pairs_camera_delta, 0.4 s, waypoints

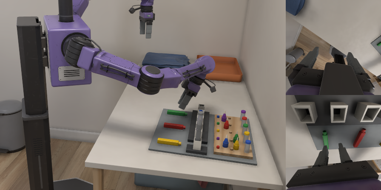R 180 43 1562, -43 83 35, -2 38 -92, 35. L 14 -338 1878, -4 92 38, 31 37 -87, 94. Base. Camera 1506, 4 -92 -38

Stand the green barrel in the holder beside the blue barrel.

R: position x=+6 y=+0 z=+28 rotation rx=-0.4 ry=+11.0 rz=+0.7 | L: position x=+0 y=+0 z=+0 | base forward=+0 left=+0 turn_left=+0.0
